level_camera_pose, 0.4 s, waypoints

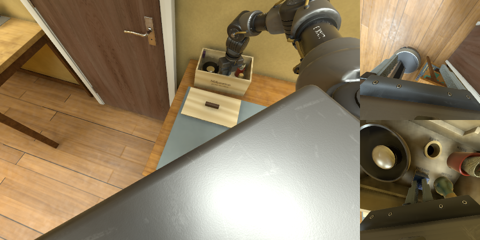R 243 673 621, 0 100 0, 96 0 28, 12. L -502 422 64, 0 100 0, 5 0 100, 110. Base. Head -30 62. Camera 740, 0 88 47, 100 0 0
R561668405500600500596500528012 L375606266500600500505500600110 B500500500 E500500

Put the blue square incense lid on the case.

R561669405500600500596500528007
